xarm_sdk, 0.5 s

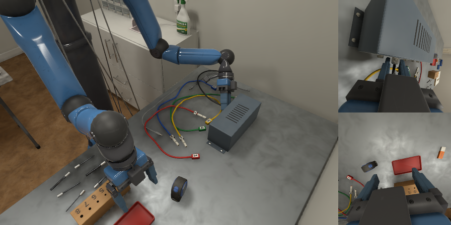R 618 -316 989, 22 -4 -98, -7 -100 2, 94. L 589 235 852, 43 -59 -69, -4 -77 63, 26. Base. Camera 868 -449 1553, -47 52 -71, 77 63 -5
right.set_servo_cartesian([618.1, -315.8, 988.7, 178.6, -12.6, -3.9])
right.set_gripper_position(850)
left.set_servo_cartesian([589.2, 235.1, 851.7, 137.4, -20.7, 15.0])
left.set_gripper_position(236)
base.move(0.0, 0.0, 0.0)

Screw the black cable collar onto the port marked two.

right.set_servo_cartesian([618.2, -315.9, 988.5, 178.6, -12.6, -3.9])
left.set_servo_cartesian([589.0, 235.4, 851.7, 104.8, -7.4, 23.0])
left.set_gripper_position(128)
base.move(-0.1, 0.0, 0.0)
